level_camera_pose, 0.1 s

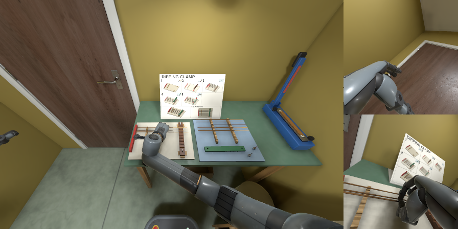R -68 609 427, -6 93 36, 41 -30 86, 0, tips 17 39 107, 24 51 109, 6 45 65, -13 42 58. L -483 255 184, 10 -10 99, 97 24 -8, 96, tips 17 13 122, 29 -106 123, 6 -107 125, -18 -107 121. Base. Head 0 46. Camera 649, 0 73 69, 100 0 0
R483652357494593536541470586000t500500500i500500500m500500500r500500500 L379564296510490599597524492096t500500500i500500500m500500500r500500500 B500500500 E500500

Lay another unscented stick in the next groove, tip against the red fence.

R482655357494593535541470586000t501504497i500498499 L379564296511490599597524492096
